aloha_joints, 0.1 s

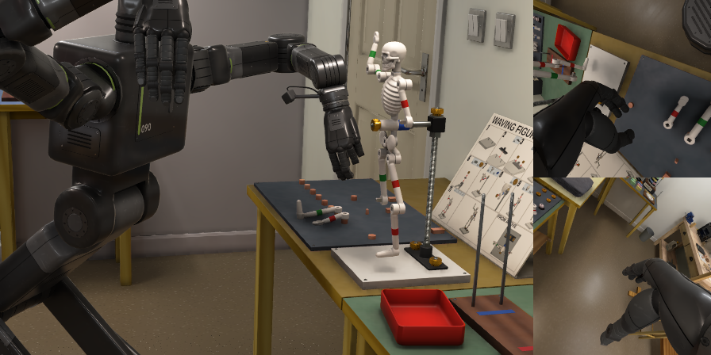R joints 156 67 -113 101 -102 115 -103, 406 -457 429, 0 0 -100, 50 -86 0, 96, tips 15 -12 123, 21 106 124, 4 106 125, -13 107 122, -28 104 102. L joints 108 74 -101 126 82 -70 -25, 405 303 150, 18 47 -86, -32 86 40, 28, tips 15 -25 124, 23 -69 126, 6 -68 125, -10 -40 66, -21 -39 60. Torso joints 227. Base. Camera 1025 -1500 617, -40 88 -25, 91 42 3
[1.881, 1.287, -1.757, 2.207, 1.430, -1.222, -0.443, 0.30, 0.015, -0.025, 0.124, 0.023, -0.069, 0.126, 0.006, -0.068, 0.125, -0.010, -0.040, 0.066, -0.021, -0.039, 0.060, 2.731, 1.168, -1.979, 1.759, -1.775, 2.015, -1.795, 1.00, 0.015, -0.012, 0.123, 0.021, 0.106, 0.124, 0.004, 0.106, 0.125, -0.013, 0.107, 0.122, -0.028, 0.104, 0.102, 0.227, 0.000, 0.000, 0.000]

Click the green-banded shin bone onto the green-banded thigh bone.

[1.799, 1.483, -1.768, 2.154, 1.549, -1.065, -0.558, 0.30, 0.015, -0.025, 0.124, 0.023, -0.069, 0.126, 0.006, -0.068, 0.125, -0.010, -0.040, 0.066, -0.021, -0.039, 0.059, 2.731, 1.168, -1.979, 1.760, -1.776, 2.015, -1.794, 1.00, 0.015, -0.012, 0.123, 0.021, 0.106, 0.124, 0.004, 0.106, 0.125, -0.013, 0.107, 0.122, -0.028, 0.104, 0.102, 0.227, 0.000, 0.000, 0.000]
